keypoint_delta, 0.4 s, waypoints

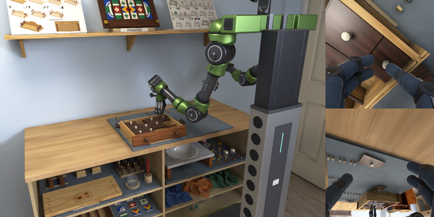R 378 544 2110, -28 87 -41, 83 0 -56, 83, tips 0 -51 146, 12 49 147, -12 50 146. L -18 609 1702, -2 100 -2, 51 3 86, 17, tips 0 18 146, 12 -17 147, -12 -16 147. Base. Camera 723, 0 32 95, 100 1 0

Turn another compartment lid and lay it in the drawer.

R500500500497500503504500498t500500500i500500500m500501501 L612507620511499497494500510t500500500i500500500m500500500 B500500500
